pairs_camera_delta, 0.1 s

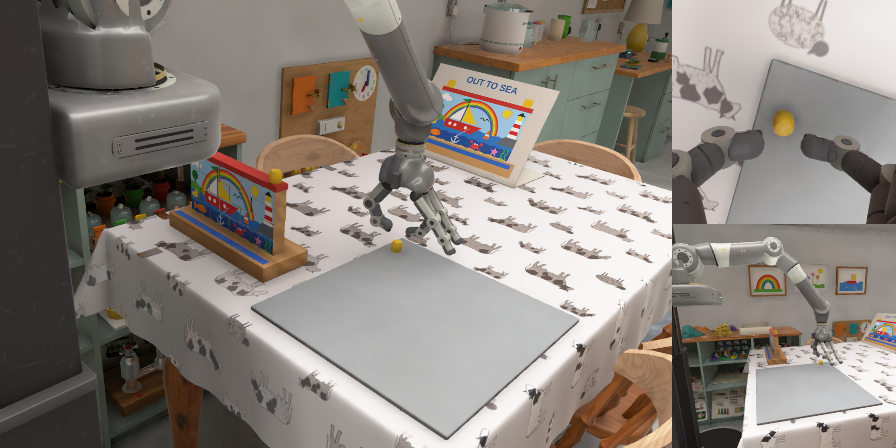R 135 18 1298, -8 90 42, 88 26 -40, 31, tips 0 -29 157, 30 119 162, 0 25 158, -30 122 159. Base. Camera 612, 8 -90 -43

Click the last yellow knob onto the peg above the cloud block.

position x=-2 y=+24 z=+10 rotation rx=+0.3 ry=+0.0 rz=-0.1 grip=-3 thumb thumb_x=+0 thumb_y=+0 thumb_z=+1 index index_x=+0 index_y=+5 index_z=-5 middle middle_x=+0 middle_y=+3 middle_z=+2 ring ring_x=+0 ring_y=+3 ring_z=-2 | base forward=+0 left=+0 turn_left=+0.0
